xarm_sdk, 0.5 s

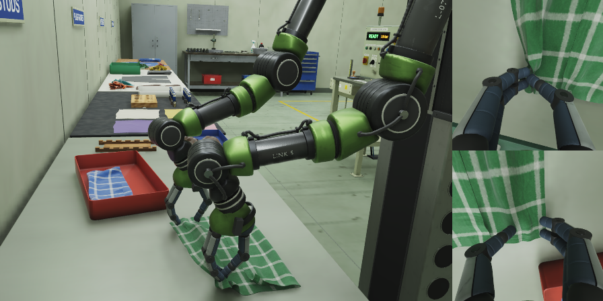R 490 -103 850, 7 1 -100, 99 14 7, 38, tips 0 -28 145, 12 28 147, -12 27 147. L 454 159 854, 15 1 -99, -99 -4 -15, 0, tips 0 7 146, 12 -5 146, -12 -5 147. Base. Camera 619 836 1316, -22 -93 -29, -97 22 4
right.set_servo_cartesian([489.6, -103.2, 850.1, 176.0, -0.1, 98.2])
right.set_gripper_position(257)
right.move_thumb(0.0, -27.8, 145.3)
right.move_index(11.5, 27.6, 146.7)
right.move_middle(-11.5, 27.4, 146.7)
left.set_servo_cartesian([453.9, 158.6, 854.4, -171.3, 0.2, -87.9])
left.set_gripper_position(0)
left.move_thumb(0.0, 6.7, 145.8)
left.move_index(11.5, -4.8, 146.1)
left.move_middle(-11.5, -4.5, 146.6)
base.move(0.0, 0.0, 0.0)

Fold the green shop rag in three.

right.set_servo_cartesian([491.1, -102.8, 840.7, 180.9, -0.4, 98.2])
right.set_gripper_position(259)
right.move_thumb(0.0, -28.1, 145.6)
right.move_index(11.5, 28.0, 146.7)
right.move_middle(-11.5, 28.3, 146.2)
left.set_servo_cartesian([454.0, 158.6, 854.2, -171.3, 0.2, -87.9])
left.set_gripper_position(4)
left.move_thumb(0.0, -17.0, 132.1)
left.move_index(11.5, 11.9, 137.5)
left.move_middle(-11.5, 12.9, 137.5)
base.move(0.0, -0.1, 0.0)
